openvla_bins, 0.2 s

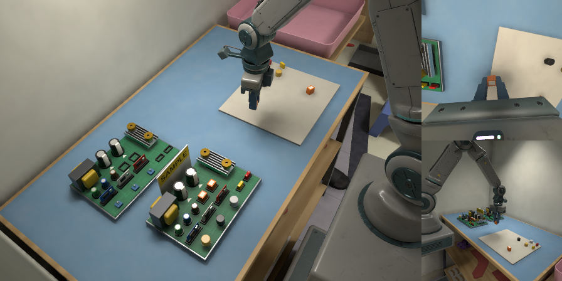R 122 -108 973, 7 65 76, 33 -73 59, 19. Base. Camera 774, -6 -65 -76

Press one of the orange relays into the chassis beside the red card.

93 138 121 129 133 133 0 128 128 128
